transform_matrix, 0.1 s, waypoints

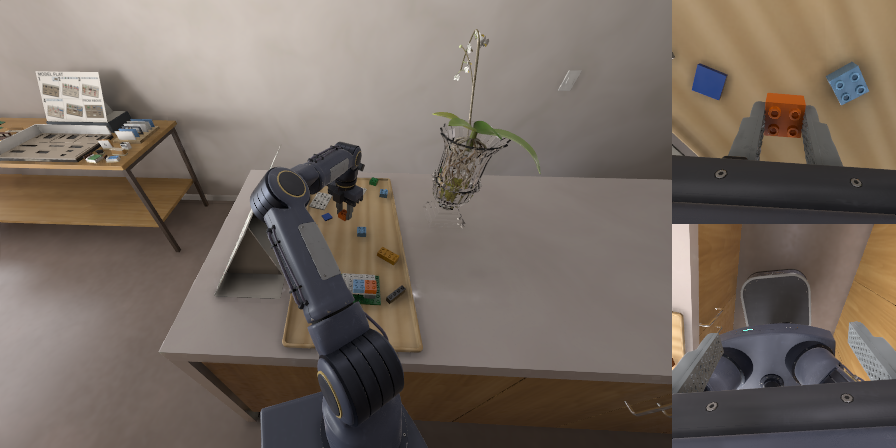R 368 -78 446, 0 0 -100, 0 -100 0, 110. L 182 726 77, 0 1 -100, 59 -81 -1, 30. Base. Head 76 44. Camera -9 82 677, 17 70 -70, 97 -24 0
right matrix: 1.000 0.000 -0.002 0.368 0.000 -1.000 -0.002 -0.078 -0.002 0.002 -1.000 0.446; gripper: 0.110
left matrix: 0.808 0.590 -0.003 0.182 0.590 -0.808 0.006 0.726 0.001 -0.006 -1.000 0.077; gripper: 0.030
base: 0.000 0.000 0.000
head: 1.326 0.769

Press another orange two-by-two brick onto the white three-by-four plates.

right matrix: 1.000 0.000 -0.001 0.368 0.000 -1.000 0.000 -0.077 -0.001 0.000 -1.000 0.446
left matrix: 0.905 0.425 0.000 0.169 0.425 -0.905 -0.005 0.674 -0.002 0.005 -1.000 0.089; gripper: 0.001
head: 1.317 0.767
